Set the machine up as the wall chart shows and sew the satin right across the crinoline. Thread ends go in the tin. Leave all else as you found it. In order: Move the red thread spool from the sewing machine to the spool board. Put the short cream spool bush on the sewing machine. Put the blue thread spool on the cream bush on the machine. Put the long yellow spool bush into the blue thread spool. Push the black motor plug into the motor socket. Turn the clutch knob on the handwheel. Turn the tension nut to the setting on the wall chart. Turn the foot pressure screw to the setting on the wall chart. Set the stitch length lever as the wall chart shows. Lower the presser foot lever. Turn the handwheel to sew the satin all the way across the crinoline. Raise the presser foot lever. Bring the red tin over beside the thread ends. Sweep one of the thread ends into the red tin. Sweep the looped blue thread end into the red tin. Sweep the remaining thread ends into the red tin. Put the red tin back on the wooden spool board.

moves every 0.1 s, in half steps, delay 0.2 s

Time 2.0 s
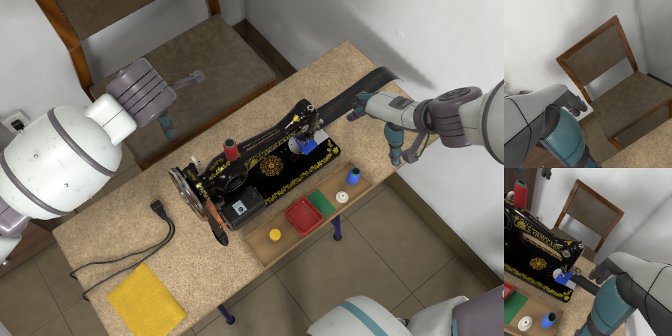C566 R562711363500600500444500583119t521486652i530630654m506630655e611571278 L441694374500600500556500417119t522514652i530370654m506370654e374663272

hold
R510502505502504496500
R525504516505510490500
R542502525509514483500
R552500528511516479500e508504495
R548498525511516479500e512506495
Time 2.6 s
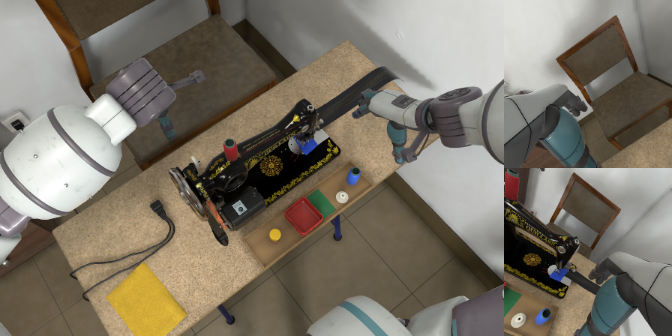C566 R566711366505600503448500586119t521486652i530630654m506630655e611571278 L441694373500600500556500417119t522514652i530370654m506370654e374663271

R535498516509512485500e508504497
R519498509505506492500e504502498
R506500504502502496500e502502500
hold
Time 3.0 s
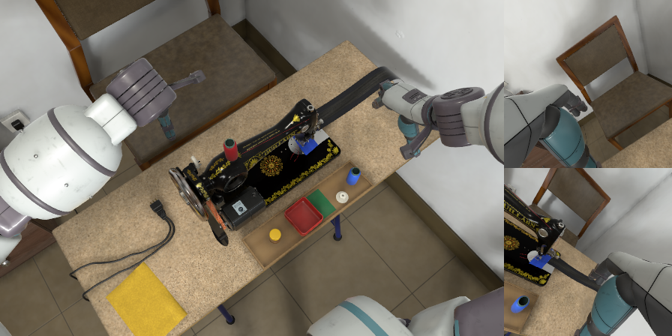C566 R576711370518598508457500590119t521486652i530630654m506630655e613572277 L441694374500600500556500417119t522514652i530370654m506370654e374663271

hold
hold
Re508504497
Re520512495
Re525516492
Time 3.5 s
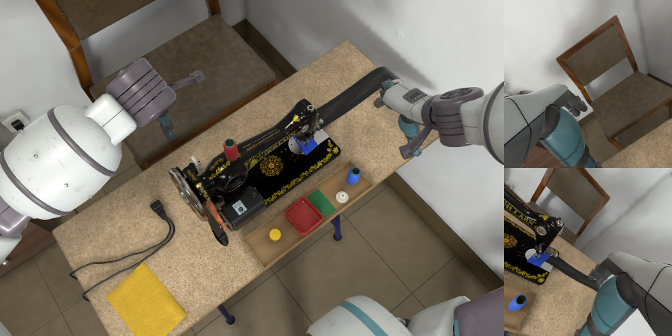C566 R576711371519598508458500591119t521486652i530630654m506630655e613572277 L441694374500600500556500417119t522514652i530370654m506370654e374663272

Re529520490
Re531522490
Re533526490
Re537530487
